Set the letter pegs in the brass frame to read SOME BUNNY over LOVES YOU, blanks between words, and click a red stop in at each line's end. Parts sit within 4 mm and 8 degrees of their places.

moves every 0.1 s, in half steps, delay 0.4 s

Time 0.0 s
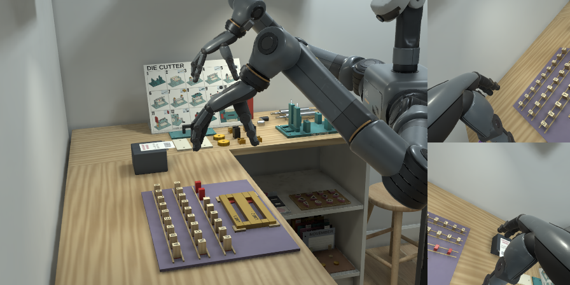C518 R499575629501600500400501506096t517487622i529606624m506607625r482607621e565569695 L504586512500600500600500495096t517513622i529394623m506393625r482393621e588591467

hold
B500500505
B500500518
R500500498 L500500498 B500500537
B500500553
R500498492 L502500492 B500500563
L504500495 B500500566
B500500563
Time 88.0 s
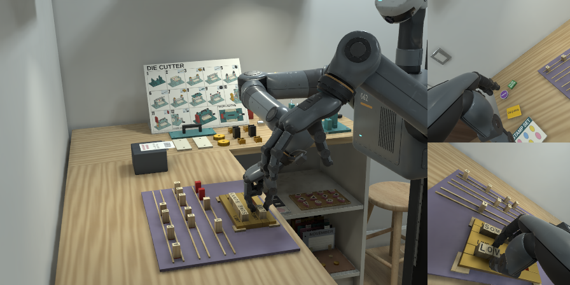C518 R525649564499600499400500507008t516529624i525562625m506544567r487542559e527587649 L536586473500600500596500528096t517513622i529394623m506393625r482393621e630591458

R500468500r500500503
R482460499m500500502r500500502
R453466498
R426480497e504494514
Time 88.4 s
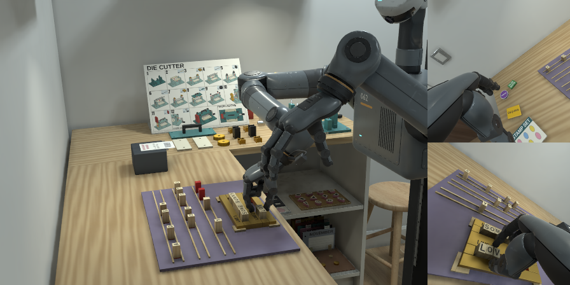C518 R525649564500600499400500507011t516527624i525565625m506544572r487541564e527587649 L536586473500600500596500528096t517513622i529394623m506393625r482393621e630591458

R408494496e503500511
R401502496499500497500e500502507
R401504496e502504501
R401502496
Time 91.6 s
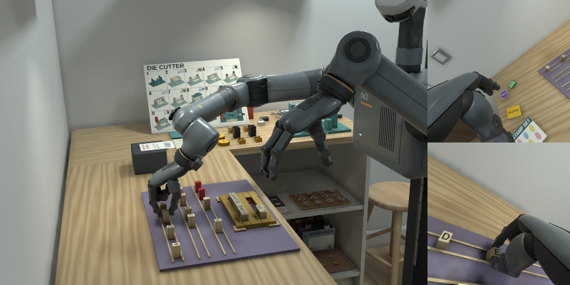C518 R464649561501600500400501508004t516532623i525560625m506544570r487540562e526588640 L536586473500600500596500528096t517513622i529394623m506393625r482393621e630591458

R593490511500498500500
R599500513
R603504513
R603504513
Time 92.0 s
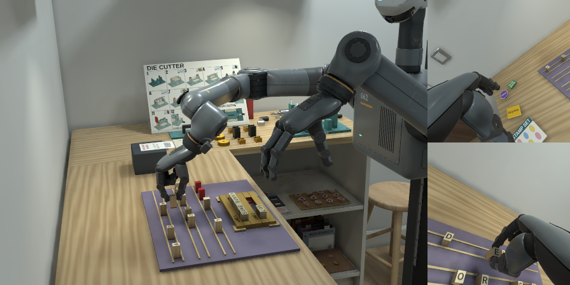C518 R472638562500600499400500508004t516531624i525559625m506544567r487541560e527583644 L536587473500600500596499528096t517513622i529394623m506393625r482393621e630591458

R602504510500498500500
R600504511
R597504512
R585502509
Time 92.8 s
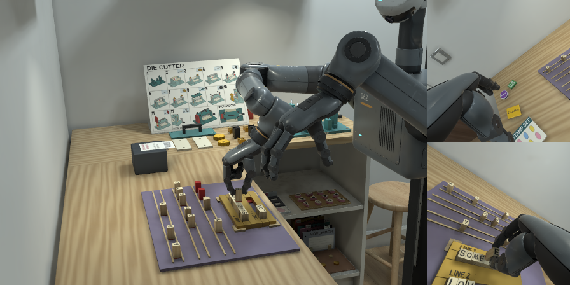C518 R514638567499600498400499506004t516531624i525559625m506544567r487541559e529581655 L536586473500600500596500528096t517513622i529394623m506393625r482393621e630591458

hold
R500500500
hold
hold
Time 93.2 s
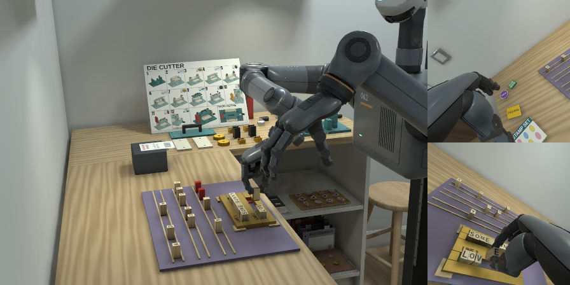C518 R524638568498600498400498506004t516531624i525559625m506544567r487541559e529581655 L536586473500600500596500528096t517513622i529394623m506393625r482393621e630591458

hold
R500518500502500497500
R500534500503500495500
R500536500
R498532499
R499526497
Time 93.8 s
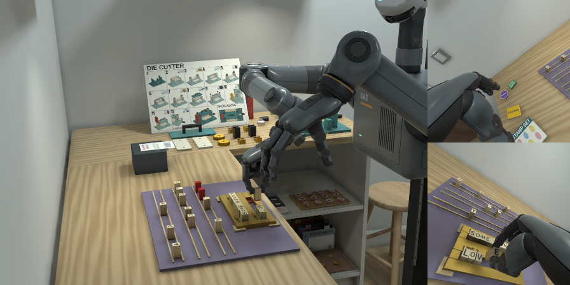C518 R524638568499600498400499506004t516531624i525559625m506544567r487541559e529581655 L536586473500600500596500528096t517513622i529394623m506393625r482393621e630591458

R502520497t501505499i499495499
R502514497t501502500i500498500
R501510498t500499500i500501500
Rt500499500
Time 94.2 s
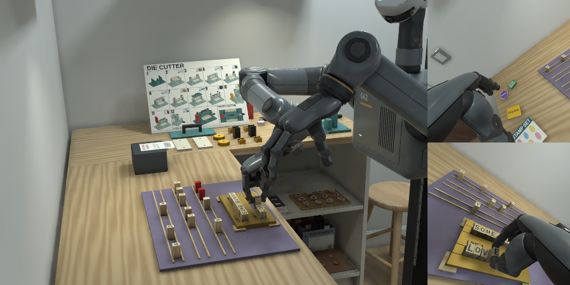C518 R524645568501600499400501506004t516531624i525559625m506544567r487541559e528585654 L536586473500600500596500528096t517513622i529394623m506393625r482393621e630591458

Rt500498500i500502500
Rt500498500i500502500
Rt500497500i500503500
Rt500499500m500500503r500499503
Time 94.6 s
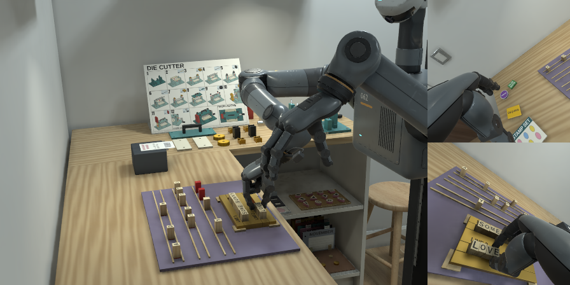C518 R525649568501600499400501505005t516531624i525560626m506544567r487541559e528586653 L536586473500600500596500528096t517513622i529394623m506393625r482393621e630591458

Rm500500506r500499505
R500496500t501500500i500501500m500500506r500499505
R499478502t500498500i500503500m500500504r500500504e500498507
R494458503t500498500m500500502
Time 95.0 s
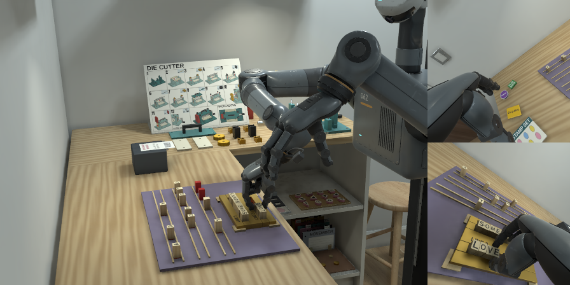C518 R525649568501600499400501505009t516528624i525563625m506544567r487541559e528586653 L536586473500600500596500528096t517513622i529394623m506393625r482393621e630591458

R467462513
R435476525m500500501r500500501
R413490535
R403500537
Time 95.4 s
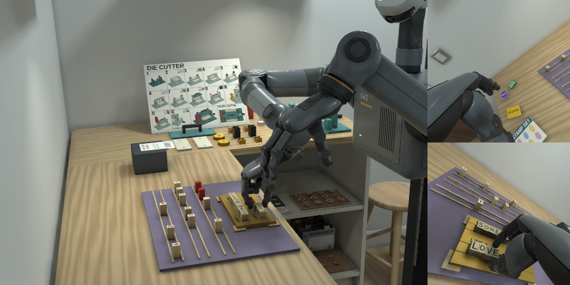C518 R524647568501600499400501505011t517527624i525565625m506544573r487540565e528586653 L536586473500600500596500528096t517513622i529394623m506393625r482393621e630591458

R402504538
R402504538500502500500 L500500500
R403504537
R407504534
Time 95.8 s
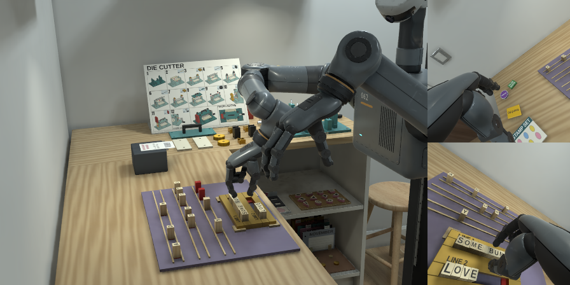C518 R512641573501600500400501505013t516526624i525567625m506543575r487540567e530582661 L536586473500600500596500528096t517513622i529394623m506393625r482393621e630591458

R418504531 L501500498
R432502526
R451500518
R468500512499502502500
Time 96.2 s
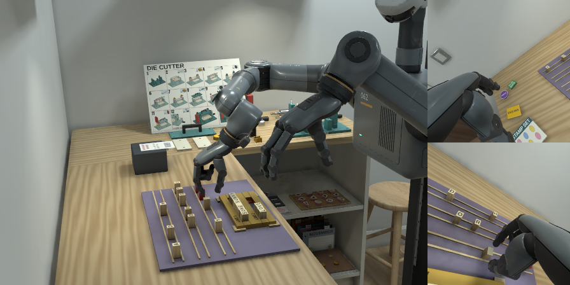C518 R490642581502600500400502506013t516526624i525567625m506543575r487540567e533582667 L536586473500600500596500528096t517513622i529394623m506393625r482393621e630591458

R485500505
hold
hold
hold
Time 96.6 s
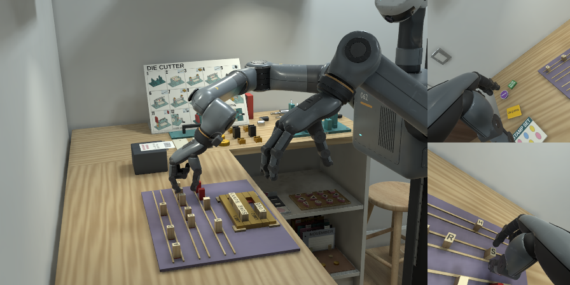C518 R475643586502600499400502506013t516526624i525567625m506543575r487540567e533582668 L536586473500600500596500528096t517513622i529394623m506393625r482393621e630591458

R500512500
R503524499t501504500i500495500
R503526499t500507500i499493500
R500522500i499493500
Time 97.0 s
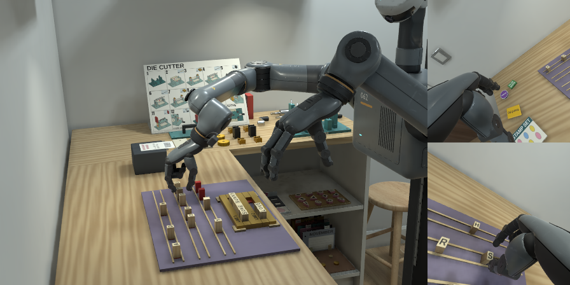C518 R473643587501600499400501507013t516526624i525567625m506543575r487540567e533582668 L536586473500600500596500528096t517513622i529394623m506393625r482393621e630591458

R499514502501502503500t500506499i499493499 L499500502
R502508501t501502499i500496499
R502504501500500500500t501506498i499493497m500500498r500500498
Rm500500497r500500497
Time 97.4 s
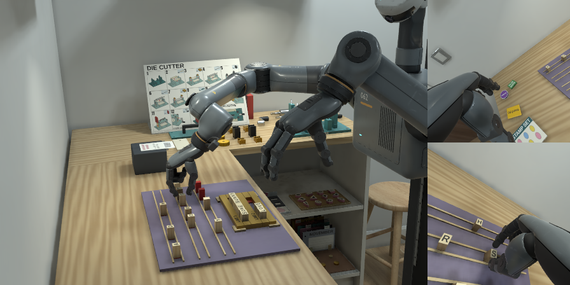C518 R473647587501600499400501507008t517529624i525563626m506543575r487540567e533584667 L536586473500600500596500528096t517513622i529394623m506393625r482393621e630591458

Rm500500497r500500497
Rm500500497r500500497
R500496500
R500476500m500500497r500500497
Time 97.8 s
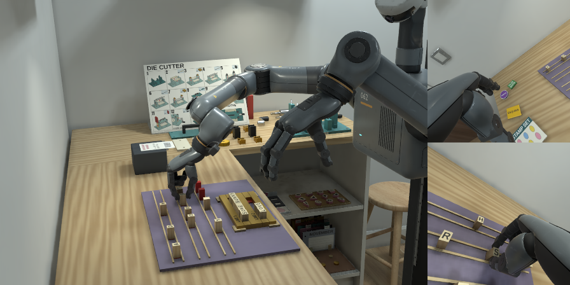C518 R473649587500600499400500508004t516531624i525560625m506544574r487540566e533585667 L536586473500600500596500528096t517513622i529394623m506393625r482393621e630591458

R504456498
R527446493
R553448484t502506499m500501498r500501499 L503498499
R577468475
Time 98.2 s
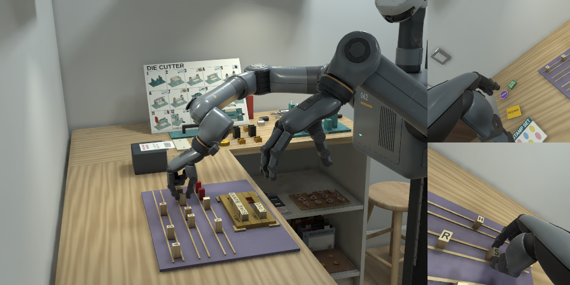C518 R473649587500600499400500508004t516532623i525559625m506544570r487540562e533585667 L536586473500600500596500528096t517513622i529394623m506393625r482393621e630591458

R593492470
R601502468
R600502470
R600502470
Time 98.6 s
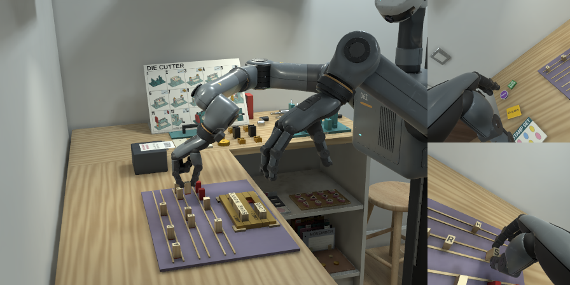C518 R479638585500600499400500508004t516531624i525559625m506544568r487541560e534580668 L536586473500600500596500528096t517513622i529394623m506393625r482393621e630591458

R597502470500500500500
R587502473
R570500478
R550500485 L499500502
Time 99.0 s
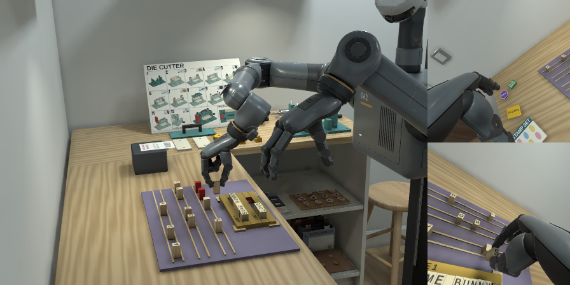C518 R500637579500600499400500508004t516531624i525559625m506545567r487541560e533579667 L536586473500600500596499528096t517513622i529394623m506393625r482393621e630591458

R531502490
R516502496
R505500499
hold
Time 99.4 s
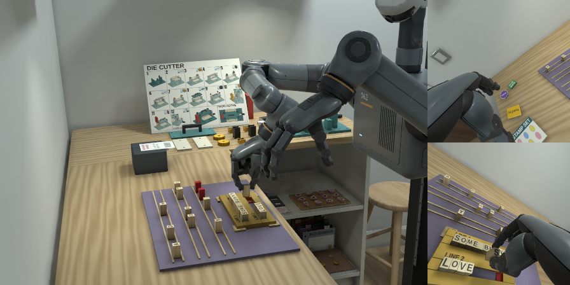C518 R519637573499600499400499508004t516531624i525559625m506545567r487541560e530580660 L536586473500600500596500528096t517513622i529394623m506393625r482393621e630591458

hold
R497518501
R498534499503500499500 L501500498
R500538500
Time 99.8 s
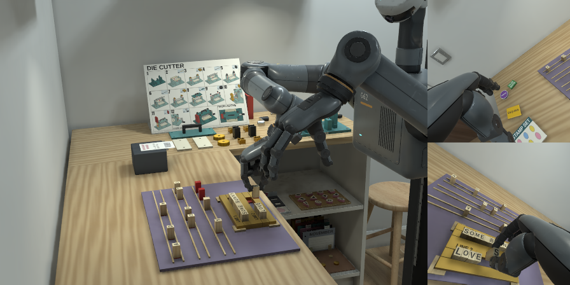C518 R524638572500600499400500508004t516531624i525559625m506545567r487541560e529581657 L536586473500600500596500528096t517513622i529394623m506393625r482393621e630591458

R501534498
R501526498
R502520497t502505499i500496499
R500514496t501502500i500499500
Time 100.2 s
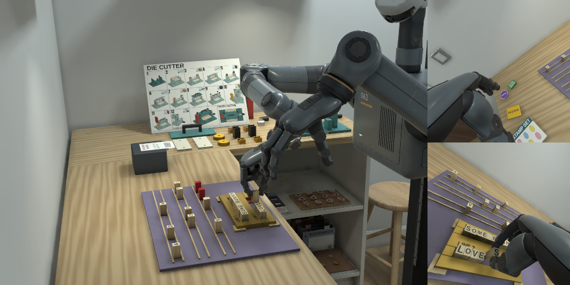C518 R523642572500600500400500508004t516531624i525559625m506545567r487541560e529582657 L536586473500600500596500528096t517513622i529394623m506393625r482393621e630591458

R501510498t500499500i500501500
Rt500499500i500501500
Rt500498500i500502500
Rt500498500i500502500
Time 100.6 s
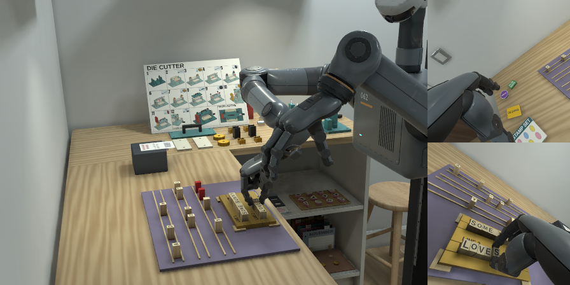C518 R524648571500600500400500508005t516531624i525560625m506545567r487541560e529585655 L536586473500600500596500528096t517513622i529394623m506393625r482393621e630591458

R500500500t500497500i500502500
Rt500499500i500502500m500499503r500499503
Rm500500505r500499505
R499496502i500502500m500500506r500499505
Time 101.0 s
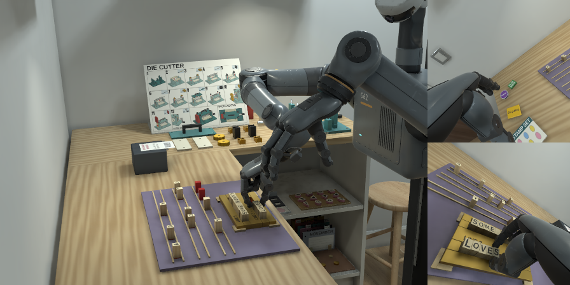C518 R524649571500600500400500508008t516529624i525562625m506545567r487541560e529586655 L536586473500600500596500528096t517513622i529394623m506393625r482393621e630591458

R499476502t500498500i500503500m500500505r500500504
R492456502t501498500
R459462511 L499500502
R426480520498500499500
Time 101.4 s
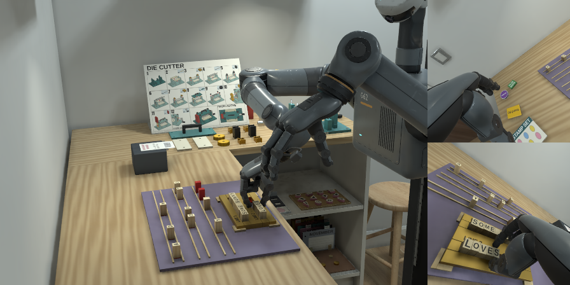C518 R524649571500600500400500508010t516528624i525564625m506544570r487540563e529586655 L536586473500600500596500528096t517513622i529394623m506393625r482393621e630591458

R404498526
R399504528e514504536
R410504525
R424504521
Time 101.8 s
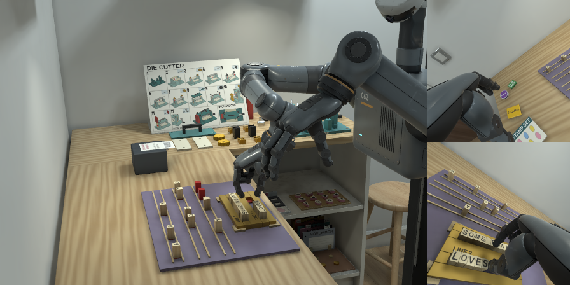C518 R518642572500600500400500508013t517526624i525567625m506544574r487540566e529582658 L536586473500600500596500528096t517513622i529394623m506393625r482393621e630591458

R446504513498500499500
R463502509 L503500499
R482500503
hold
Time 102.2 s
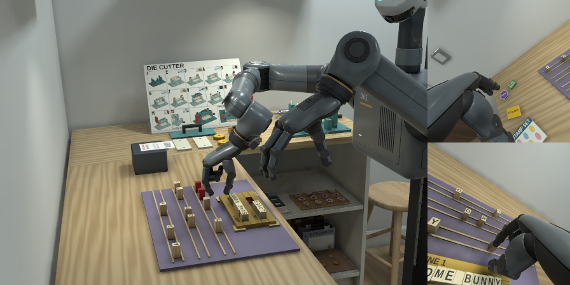C518 R497642578501600500400501508013t517526624i525567625m506544574r487540566e532582665 L536586473500600500596500528096t517513622i529394623m506393625r482393621e630591458

hold
hold
hold
R500514500499498502500
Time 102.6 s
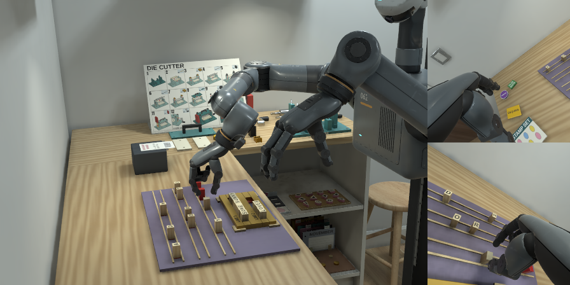C518 R490643579502600499400502508013t517526624i525567625m506544574r487540566e533582666 L536586473500600500596500528096t517513622i529394623m506393625r482393621e630591458

R500526500t500505500i500496500
R502526501502498501500t500507500i500494500
R500520500t500507500i500494500
R501514498500500500500t500506500i500494500
R500508500t500502499i500497499
